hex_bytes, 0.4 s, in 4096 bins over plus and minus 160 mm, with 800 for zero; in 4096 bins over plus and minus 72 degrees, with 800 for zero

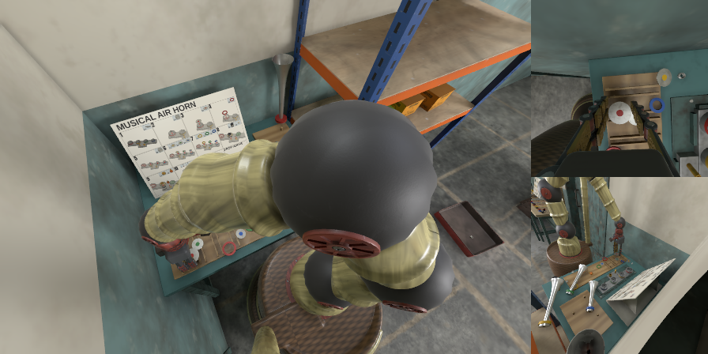R -244 720 137, -10 99 -5, -40 0 92, 45. Camera 778, 0 86 51, 100 0 0

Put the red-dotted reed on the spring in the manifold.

758B897457BA7EDA87AC5
